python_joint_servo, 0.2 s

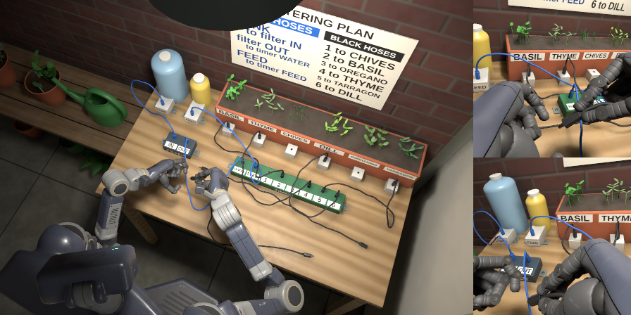R joints 31 55 -69 109 45 -62 76, 481 62 1045, -5 72 -69, 100 8 1, 0, tips 15 37 125, 24 51 126, 6 49 125, -10 41 60, -22 40 54. L joints 29 16 -22 125 38 -87 34, 456 109 1024, 14 -70 -70, -99 -14 -6, 26, tips 16 -18 106, 16 -75 107, 6 -44 75, -10 -40 66, -21 -40 59. Torso joints 586. Base. Camera 76 -327 2372, 36 22 -91, 48 -87 -2
right.servo_j([0.538, 0.964, -1.209, 1.905, 0.779, -1.088, 1.323])
right.gripper.move(0.000)
right.move_thumb(0.015, 0.037, 0.125)
right.move_index(0.024, 0.051, 0.126)
right.move_middle(0.006, 0.049, 0.125)
right.move_ring(-0.010, 0.041, 0.060)
right.move_little(-0.022, 0.040, 0.054)
left.servo_j([0.503, 0.271, -0.377, 2.183, 0.665, -1.512, 0.597])
left.gripper.move(0.026)
left.move_thumb(0.016, -0.018, 0.106)
left.move_index(0.016, -0.075, 0.107)
left.move_middle(0.006, -0.044, 0.075)
left.move_ring(-0.010, -0.040, 0.066)
left.move_little(-0.021, -0.040, 0.059)
torso.move(0.586)
base.move(0.000, 0.000, 0.000)

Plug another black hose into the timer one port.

right.servo_j([0.519, 1.095, -1.165, 1.819, 0.848, -1.205, 1.295])
right.move_thumb(0.016, 0.044, 0.122)
right.move_index(0.023, 0.047, 0.124)
right.move_middle(0.006, 0.047, 0.124)
right.move_little(-0.021, 0.040, 0.054)
left.servo_j([0.440, 0.256, -0.437, 2.225, 0.511, -1.480, 0.629])
left.move_little(-0.022, -0.040, 0.059)
